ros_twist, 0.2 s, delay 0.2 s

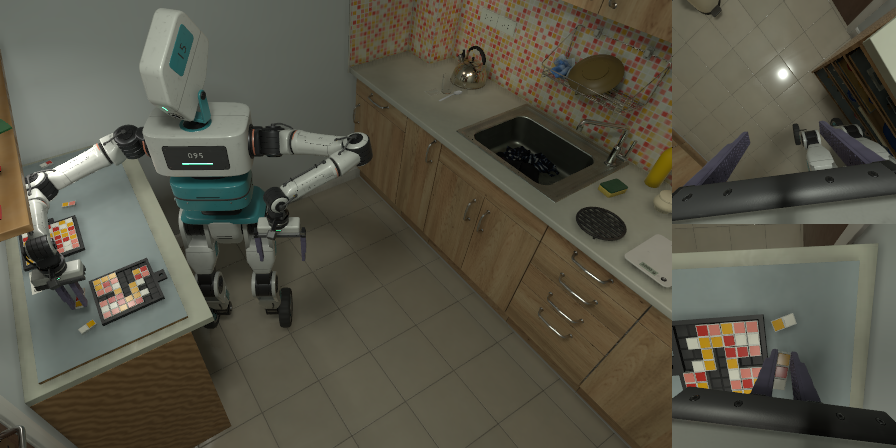R 497 -363 75, 1 -1 -100, 32 -95 1, 23. L 340 269 106, 0 0 -100, 0 -100 0, 128. Base. Camera 1311 421 1256, -70 2 -72, 2 100 1

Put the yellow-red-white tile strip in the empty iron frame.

right_twist: {linear: {x: -0.212, y: 0.109, z: 0.002}, angular: {x: 0.00, y: 0.00, z: -1.76}}
right_gripper: {position: 0.014}
left_twist: {linear: {x: 0.000, y: 0.000, z: 0.000}, angular: {x: 0.00, y: 0.00, z: 0.00}}
left_gripper: {position: 0.128}
cmd_vel: {linear: {x: 0.000, y: 0.000}, angular: {z: 0.00}}
